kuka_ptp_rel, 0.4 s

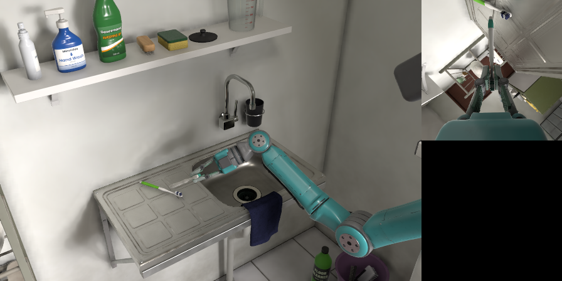R joints -11 35 81 53 -75 71, 1031 326 957, 34 85 -41, -63 -12 -77, 9. Camera 87 851 1790, 71 -44 -54, -54 -84 -2

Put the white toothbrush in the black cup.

PTP_REL {A1 6.03, A2 -2.11, A3 8.98, A4 1.23, A5 -4.31, A6 20.53}
GRIP(0.3)
